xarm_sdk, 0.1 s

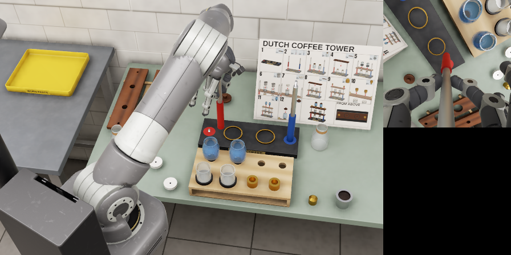R 670 80 255, 0 0 -100, -98 21 0, 9, tips 0 -19 175, 30 94 176, 0 14 177, -30 94 176. Base. Camera -382 -606 1451, 54 41 -74, 55 -83 -7
arm.set_servo_cartesian([669.8, 80.4, 255.1, 179.8, -0.1, -102.3])
arm.set_gripper_position(52)
arm.move_thumb(0.0, -18.7, 175.0)
arm.move_index(30.3, 94.0, 176.3)
arm.move_middle(0.0, 13.9, 177.4)
arm.move_ring(-30.3, 94.1, 175.8)
base.move(0.0, 0.0, 0.0)

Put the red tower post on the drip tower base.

arm.set_servo_cartesian([669.7, 86.9, 240.9, 179.8, 0.4, -97.8])
arm.set_gripper_position(0)
arm.move_thumb(0.0, 1.6, 165.4)
arm.move_index(30.3, 94.1, 176.3)
arm.move_middle(0.0, -17.9, 159.7)
